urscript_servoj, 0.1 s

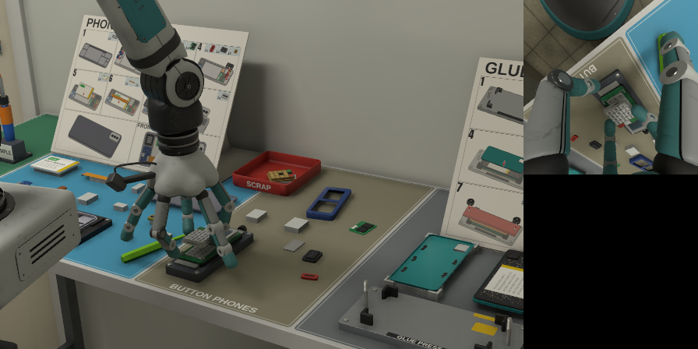R joints 30 13 141 0 25 -18, 351 -165 55, 2 -1 -100, 98 -19 2, 62, tips 0 -37 143, 96 -31 142, 24 31 144, -25 31 145, -99 -32 141. Torso joints 652. Base. Camera -682 -700 644, 86 34 -39, 35 -93 -4
servoj([0.5161, 0.2340, 2.4593, -0.0058, 0.4293, -0.3166])
rq_move(156)
set_thumb([0.000, -0.037, 0.143])
set_index([0.096, -0.031, 0.142])
set_middle([0.024, 0.031, 0.144])
set_ring([-0.025, 0.031, 0.145])
set_little([-0.099, -0.032, 0.141])
set_torso([0.652])
set_base([0.000, 0.000, 0.0000])

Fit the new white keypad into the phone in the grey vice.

servoj([0.5140, 0.2607, 2.4664, -0.0043, 0.4013, -0.3152])
rq_move(159)
set_thumb([0.000, -0.037, 0.144])
set_middle([0.022, 0.031, 0.145])
set_ring([-0.022, 0.031, 0.145])
set_little([-0.103, -0.033, 0.137])
set_base([0.000, 0.000, -0.0001])
